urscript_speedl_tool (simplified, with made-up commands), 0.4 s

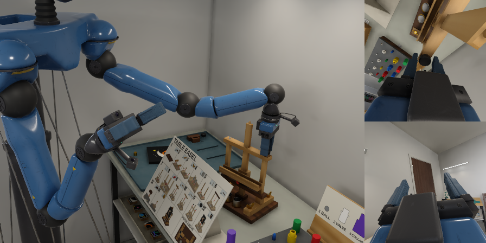R -69 332 791, 70 -59 -41, -51 0 -86, 94. L 340 660 1280, 0 100 0, 50 0 87, 39. Base. Camera 943, 1 40 92, 100 -3 0

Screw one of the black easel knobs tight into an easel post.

right: speedl(in_tool([0.000, 0.000, 0.000, 0.00, 0.00, 0.00]), a=5)
right: rq_move(0)
left: speedl(in_tool([0.000, 0.000, 0.000, 0.00, 0.00, 0.00]), a=5)
left: rq_move(254)
set_base([0.000, 0.000, 0.000])
